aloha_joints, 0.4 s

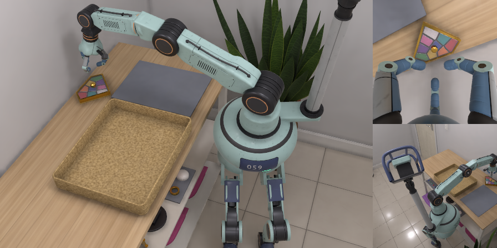R joints 117 65 36 11 72 -44, -356 -670 140, -7 -18 -98, 27 -95 16, 40, tips 0 -28 132, 25 14 133, -24 14 132. Torso joints 183. Base. Camera 1107 -228 1241, -71 -3 -71, 0 100 -4
[2.048, 1.138, 0.637, 0.195, 1.258, -0.777, 0.28, 0.000, -0.028, 0.132, 0.025, 0.014, 0.133, -0.024, 0.014, 0.132, 0.183, 0.000, 0.000, 0.000]

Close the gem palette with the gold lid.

[2.055, 0.759, 1.299, 0.238, 0.845, -0.862, 0.28, 0.000, -0.027, 0.132, 0.024, 0.014, 0.132, -0.024, 0.014, 0.132, 0.183, 0.000, 0.000, 0.000]
